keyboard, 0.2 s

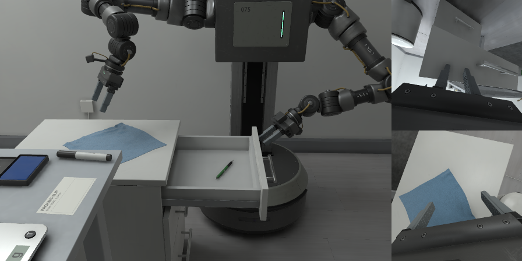R -351 475 1199, -45 87 -22, -45 0 89, 110. L 242 646 1217, -81 54 -25, 29 -1 -96, 32. Camera 708, -1 44 90, 100 2 0

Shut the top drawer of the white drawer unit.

L> a47 w3 e1
